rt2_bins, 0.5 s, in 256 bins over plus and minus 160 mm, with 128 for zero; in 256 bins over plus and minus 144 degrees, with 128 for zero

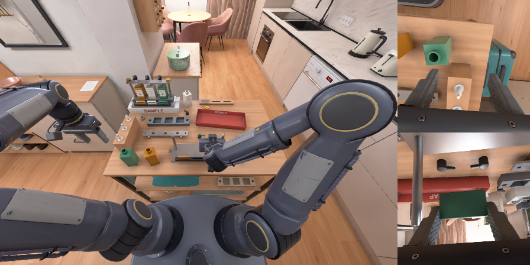R 421 -57 143, 79 0 -61, 0 100 0, 59. L 352 421 231, 0 0 -100, 0 100 0, 66. Base. Head 0 53. Camera 45 1 683, 61 0 -80, 0 -100 0

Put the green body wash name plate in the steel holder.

0 91 116 74 128 128 128 132 128 128 127 128 128 128 102 128 128 128 128 128
